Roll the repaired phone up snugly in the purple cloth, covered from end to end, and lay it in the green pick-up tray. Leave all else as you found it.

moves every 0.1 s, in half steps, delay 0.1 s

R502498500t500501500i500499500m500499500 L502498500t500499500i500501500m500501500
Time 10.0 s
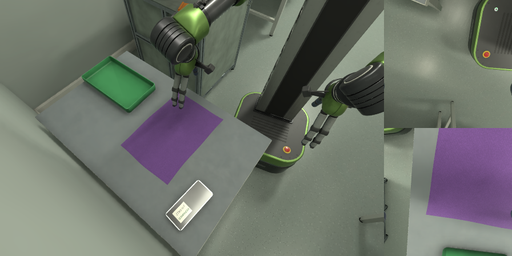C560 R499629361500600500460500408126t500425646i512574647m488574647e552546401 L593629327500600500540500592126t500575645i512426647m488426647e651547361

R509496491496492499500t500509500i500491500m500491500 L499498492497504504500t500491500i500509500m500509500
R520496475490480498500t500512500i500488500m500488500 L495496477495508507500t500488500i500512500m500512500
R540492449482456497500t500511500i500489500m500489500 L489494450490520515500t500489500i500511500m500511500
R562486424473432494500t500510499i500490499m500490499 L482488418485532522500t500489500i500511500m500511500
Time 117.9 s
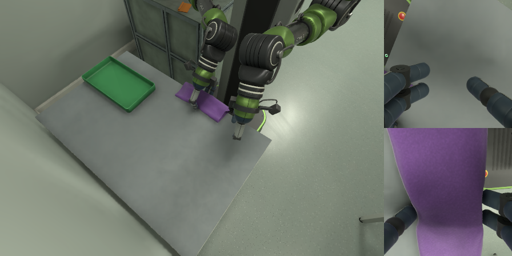C560 R512650365500600500563500578064t500459645i512540646m488540647e503587463 L536633324500600500475500403038t500528646i512473647m488473646e605585399

hold
hold
hold
hold
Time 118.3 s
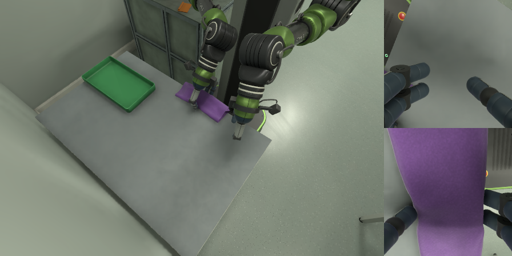C560 R512650365500600500563500578064t500459645i512540646m488540647e503587463 L536633324500600500475500403038t500528646i512473647m488473646e605585399

hold
hold
hold
hold
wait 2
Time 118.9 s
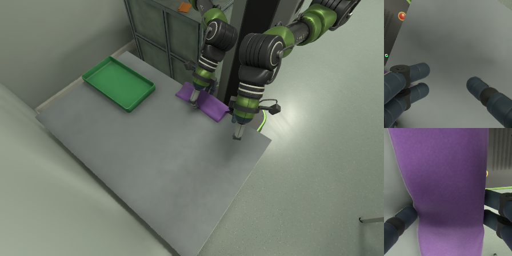C560 R512650365500600500563500578063t500459645i512540646m488540647e503587463 L536633324500600500475500403038t500528646i512473647m488473646e605585399

Rt500511499i500491500
Rm500492499
hold
Ri500491499
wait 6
R500502502500500502500t500509499i500492499m500493499
R502502502497500504500t500503500i500498500m500498500
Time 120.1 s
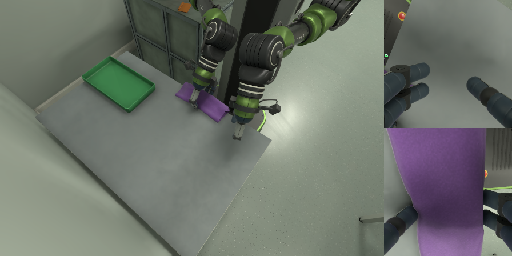C560 R512650365500600500563500578062t500460645i512539647m488539647e503587463 L536633324500600500475500403038t500528646i512473647m488473646e605585399

R503506505491500509500t500496500i500503500m500504500
R503510505484498512500t500494500i500505500m500506500
R503514507480498515500t500493500i500506500m500506500
R503512505480500515500i500504500
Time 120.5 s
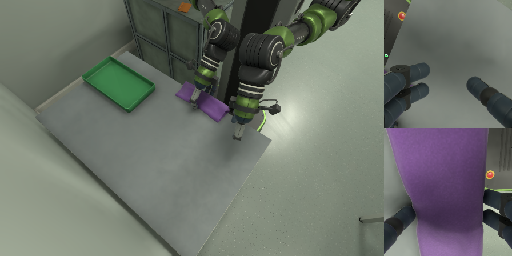C560 R512652366494600492562510578071t500456645i512544647m488544647e502586465 L536633324500600500475500403038t500528646i512473647m488473646e605585399

R504508503486500510500m500501500
Rt500499500
Rt500501500
hold
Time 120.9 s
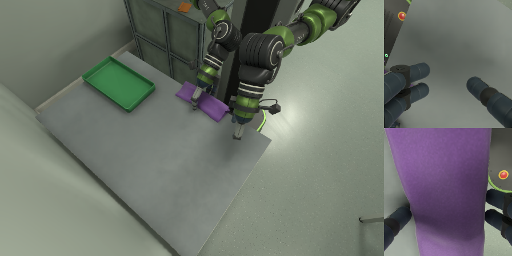C560 R513653366489598486561517577075t500454645i512545647m488545647e501586467 L536633324500600500475500403038t500528646i512473647m488473646e605585399

hold
Rt500502500i500498500m500498500
Rt500505500i500495500m500495500
R500498502502500498500
Rt500505500i500495500m500495500
Rt500505500i500495500m500495500
R501498504504500499500t500505500i500495500m500495500
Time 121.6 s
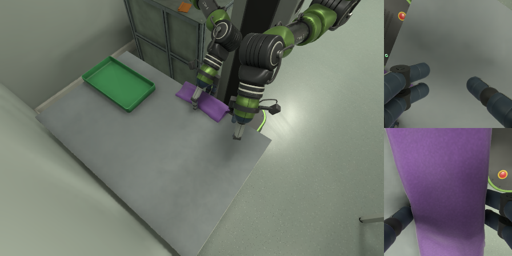C560 R513653366490599487562516577066t500457645i512540647m488540647e501586467 L536633324500600500475500403038t500528646i512473647m488473646e605585399

R501496504507500495500t500505500i500495500m500495500
R502496502509500491500t500505500i500495500m500495500
R502494502512500490500i500495500m500495500
R502494502514500488500i500495500m500495500
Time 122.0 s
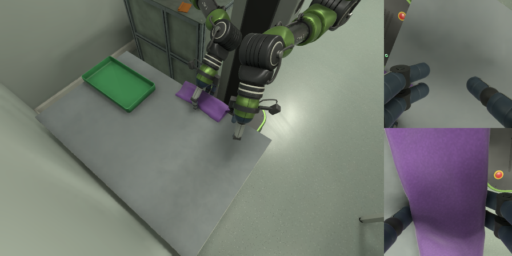C560 R513652366493599491562512578062t500457645i512537647m488536647e501586466 L536633324500600500475500403038t500528646i512473647m488473646e605585399

R502494502516500488500t500501500i500495500m500495500
R500494500516500488500t500501500i500495500m500495500
R500494500514500490500t500501500i500495499m500494499
R500496500511500492500t500501500i500494499
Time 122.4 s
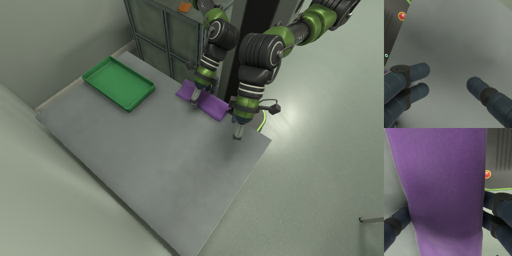C560 R513651366499600499562501578061t500455645i512534647m488533647e503587463 L536633324500600500475500403038t500528646i512473647m488473646e605585399

R500498500507500493500m500494499
R498498500t500501500i500495500m500495500
R498500498i500495500m500495500
R496500497500500500500i500495500m500495500
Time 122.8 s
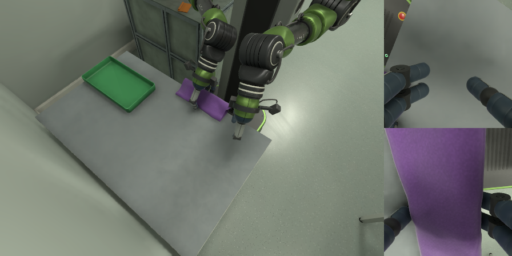C560 R513650366503600503562496578058t500455645i512530647m488529647e503587462 L536633324500600500475500403038t500528646i512473647m488473646e605585399

R497502495498500502500i500495500m500495500
Ri500495500m500495500
R498502498498500502500i500495500m500495500
Ri500494500m500494500
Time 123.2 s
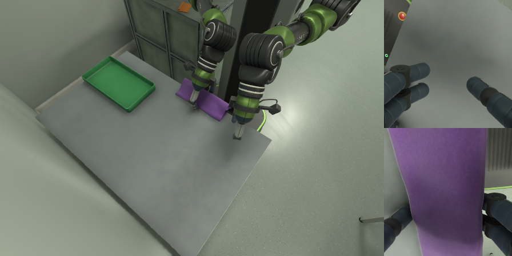C560 R512650366502600502563497578053t500456645i512526647m488526647e503587462 L537633324500600500475500403038t500528646i512473647m488473646e605585399

Ri500494500m500494500
R500500500i500494500m500494500
Ri500494499m500494499
Ri500493499m500493499
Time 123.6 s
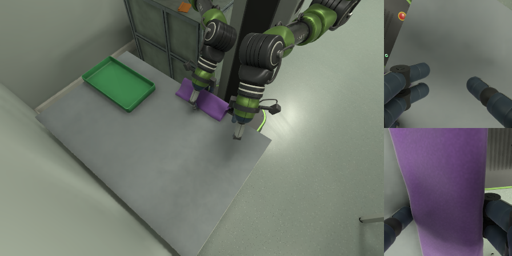C560 R512650365501600502563498578049t500456645i512522647m488521647e503587462 L537633324500600500475500403038t500528646i512473647m488473646e605585399

Rm500493499
R498500500500500500500i500494500
R498498500500500502500t500501501i500494500m500494500
R498498498498500502500t500501500m500499499
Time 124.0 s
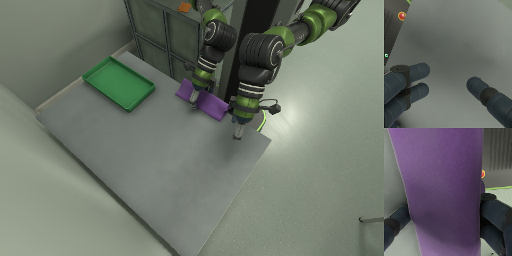C560 R512650365501600502562498578048t500453645i512519647m488519647e503587462 L537633324500600500475500403038t500528646i512473647m488473646e605585399

R498496498t500508500i500494498m500493498
R496496497498500502500t500518498i500487495m500487495
R496494497t500527495i500480491m500481492
R498494498498500502500t500527495i500481492m500482492
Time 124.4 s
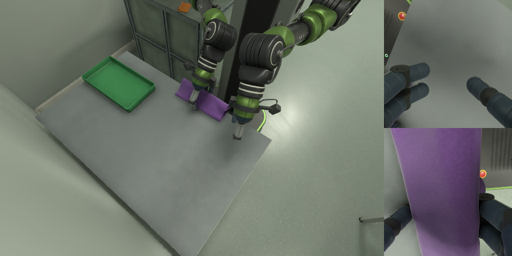C560 R512650365500600501563499578036t500460645i512513646m488512645e503587462 L536633324500600500475500403038t500528646i512473647m488473646e605585399

Rt500521495i500484495m500484495
Rt500514496i500488497m500487497
Rt500513496i500489497
Rt500515496i500488496m500487496
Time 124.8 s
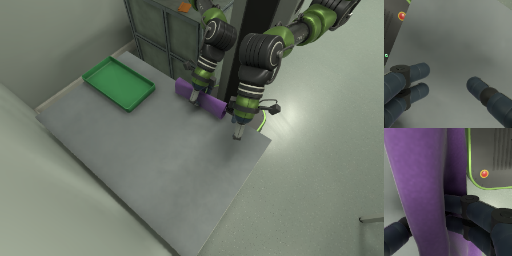C560 R512649364500600500563500578009t500475642i512501643m488501643e503587462 L536633324500600500475500403038t500528646i512473647m488473646e605585399

R500498502t500516496i500487495m500486495
Rm500486494
Rt500518495i500486494m500485493
Rt500519494
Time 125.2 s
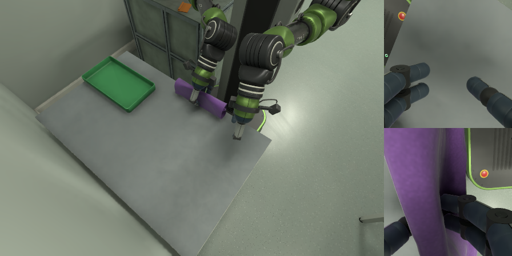C560 R512649365500600500562500578009t500474644i512499644m488500645e503587462 L536633324500600500475500403038t500528646i512473647m488473646e605585399

Ri500486493m500485492
Rm500484492
hold
R500498502
R495488503t500520493i500485493
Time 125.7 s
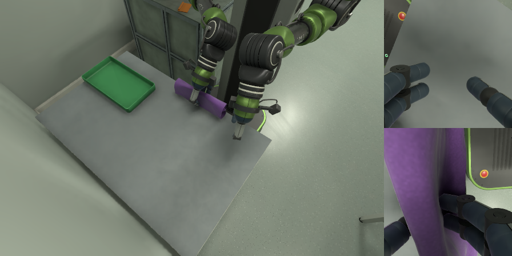C560 R512649365500600500562500578008t500474644i512499644m488500645e503587462 L536633324500600500475500403038t500528646i512473647m488473646e605585399

R487472504500502500500
R472444508i500485492
R457420514500504500500m500483491
R434410522500508500500i500484491
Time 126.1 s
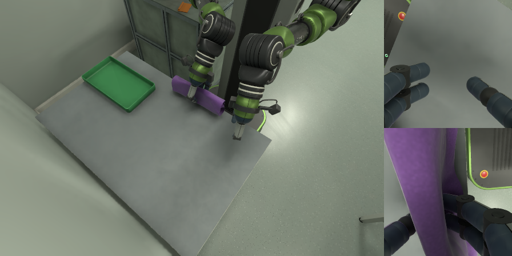C560 R508641366500600500563500577008t500474644i512499645m488500646e503587464 L536633324500600500475500403038t500528646i512473647m488473646e605585399

R411416529500510500500
R390442534500512500500
R375470538500512502500
R368490541500514502500
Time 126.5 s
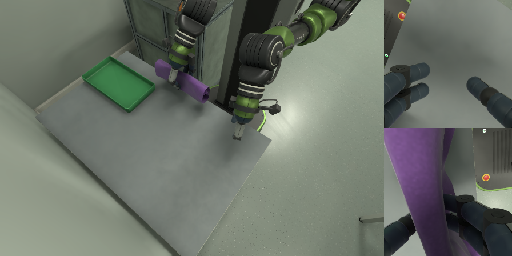C560 R490630371501600500568500573008t500474644i512499645m488500646e505586469 L536633324500600500475500403038t500528646i512473647m488473646e605585399

R366500542500514502500
R364502540500514502500
R364502540500514502500
R364500540500514502500
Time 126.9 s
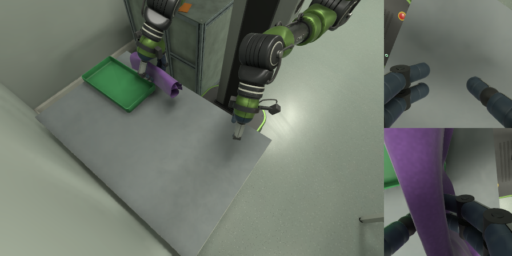C560 R466630377501600500574500567008t500474644i512499645m488500646e510586469 L536633324500600500475500403038t500528646i512473647m488473646e605585399

R366500540500514502500
R373502537502512502500
R381502535502512502500
R407500528502510502500
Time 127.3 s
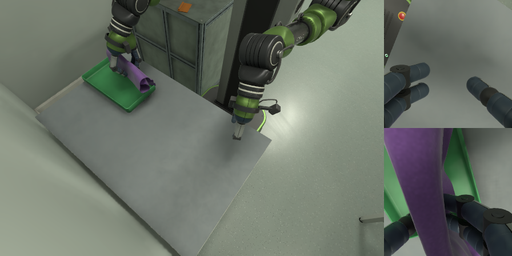C560 R444631384501600500579499561008t500474644i512499645m488500646e510587462 L536633324500600500475500403038t500528646i512473647m488473646e605585399

R432498520
R464498513500504502500
hold
hold
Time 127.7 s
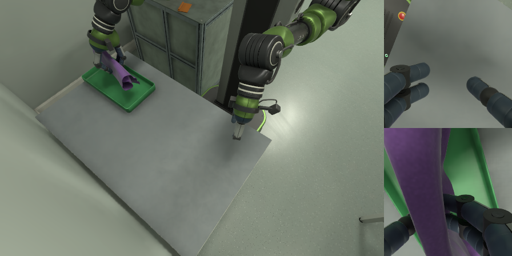C560 R435631386501600500581500558008t500474644i512499645m488500646e508587458 L536633324500600500475500403038t500528646i512473647m488473646e605585399

R502498500500500502500
hold
hold
hold
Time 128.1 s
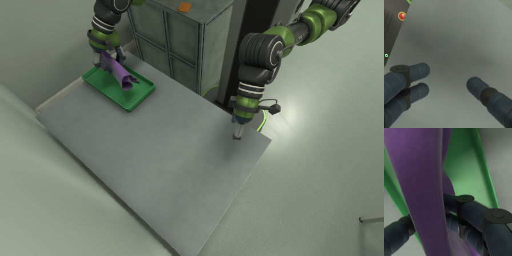C560 R435631386500600500581500559008t500474644i512499645m488500646e508587459 L536633324500600500475500403038t500528646i512473647m488473646e605585399

hold
hold
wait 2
R502506502
R504516503
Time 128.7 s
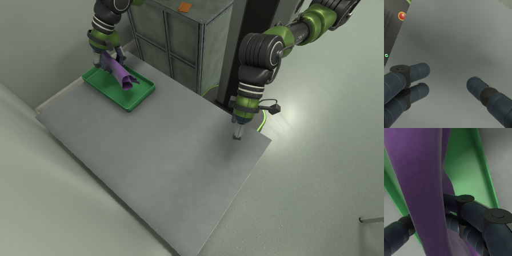C560 R435631386500600500581500559008t500474644i512499645m488500646e508587459 L536633324500600500475500403038t500528646i512473647m488473646e605585399

R506534503
R510548503
R517556509
R522558515
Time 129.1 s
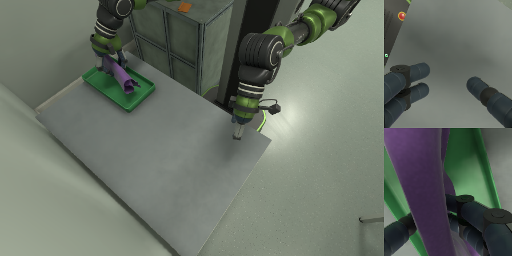C560 R436638386500600500581500558008t500474644i512499645m488500646e509587460 L536633324500600500475500403038t500528646i512473647m488473646e605585399

R526550518
R526540518
R524528516
R516518513
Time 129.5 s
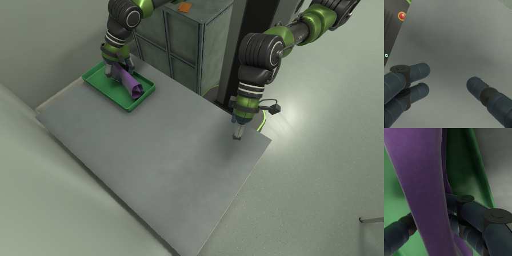C560 R440646389500600500581500558008t500474644i512499645m488500646e513586464 L536633324500600500475500403038t500528646i512473647m488473646e605585399

hold
R505504505
hold
hold
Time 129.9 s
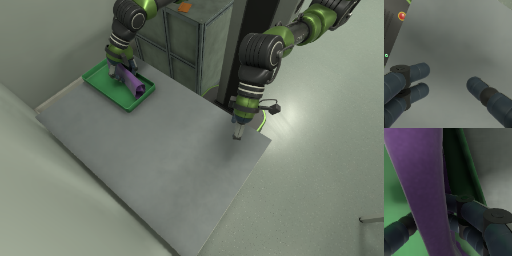C560 R441648390499600499581501559008t500474644i512499645m488500646e513586464 L536633324500600500475500403038t500528646i512473647m488473646e605585399

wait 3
R500504502i500486492m500484491
R496504499t500517496i500495496m500494495
R491502495t500511500i500509500m500508499
R489498492t500507502i500517501m500516501
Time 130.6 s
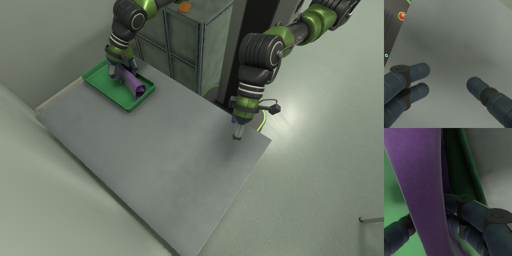C560 R440648390499600499581501559009t500476644i512501646m488502646e513586464 L536633324500600500475500403038t500528646i512473647m488473646e605585399

R491488495t500505502i500516501m500515501
R493476495t500503502i500513501m500513501
R493466495t500501500i500505500m500505500
R491466495
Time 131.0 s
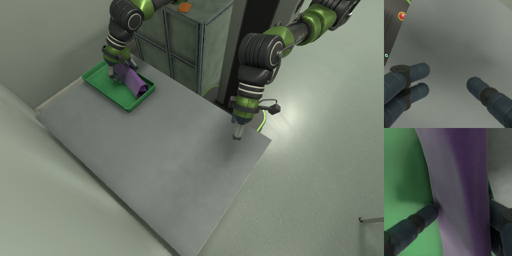C560 R438646388500600500581500558019t500482646i512518647m488518647e511587462 L536633324500600500475500403038t500528646i512473647m488473646e605585399

R487474492i500498500m500498500
R482484487t500499500
R482494487
R483500489
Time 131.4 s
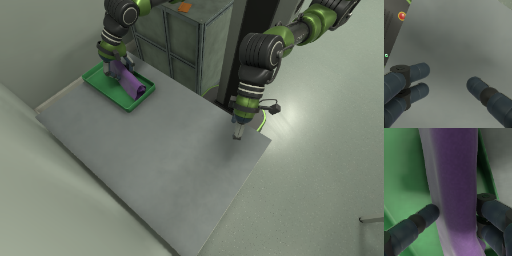C560 R436642387500600500581500558019t500482645i512518647m488518647e509587460 L536633324500600500475500403038t500528646i512473647m488473646e605585399

hold
hold
hold
hold
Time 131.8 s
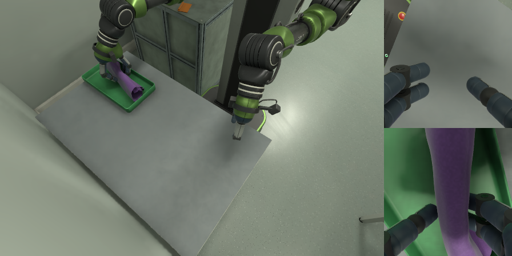C560 R434642385500600500581500558018t500482645i512517647m488517647e508587459 L536633324500600500475500403038t500528646i512473647m488473646e605585399

R502506502t500495500i500505500m500505500
R504516503t500487500i500513500m500513500
R506524503t500479500i500521500m500521500
R507526505t500476500i500525500m500524500
R505522505t500482500
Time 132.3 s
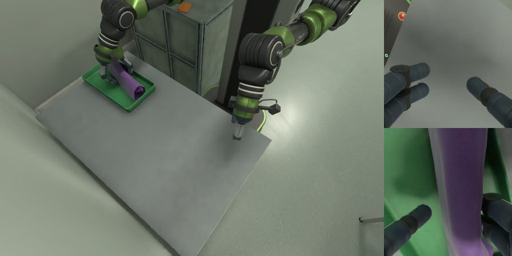C560 R435645386500600500581500558048t500467646i512532647m488532647e508587459 L536633324500600500475500403038t500528646i512473647m488473646e605585399

R504518503m500512499
R500512500
R496508497
R496506497
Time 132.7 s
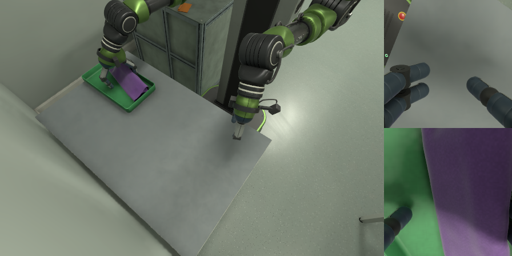C560 R435648386500600500581500559076t500453646i512546647m488547647e508587459 L536633324500600500475500403038t500528646i512473647m488473646e605585399

R496504497m500499500
R496502497
R494502497
R494500497
